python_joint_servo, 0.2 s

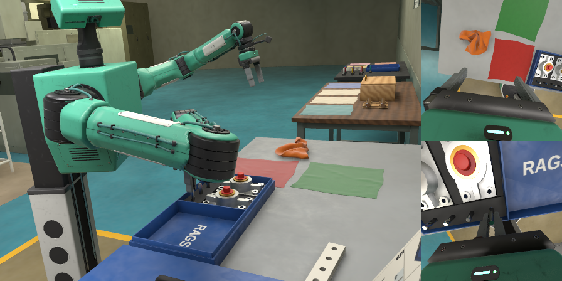R joints 80 25 -96 135 77 -90 132, 331 -49 75, 0 -1 -100, -37 -93 1, 11. L joints 100 69 -75 105 -85 98 -162, 562 404 331, 24 -9 -97, -33 -94 0, 110. Torso joints 678. Base. Camera 508 -1120 526, -9 96 -27, 99 8 -7
right.servo_j([1.402, 0.443, -1.670, 2.350, 1.345, -1.564, 2.299])
right.gripper.move(0.011)
left.servo_j([1.741, 1.205, -1.307, 1.831, -1.477, 1.713, -2.835])
left.gripper.move(0.110)
torso.move(0.678)
base.move(0.000, 0.000, 0.000)

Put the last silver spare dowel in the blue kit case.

right.servo_j([1.400, 0.439, -1.672, 2.352, 1.342, -1.565, 2.304])
right.gripper.move(0.000)
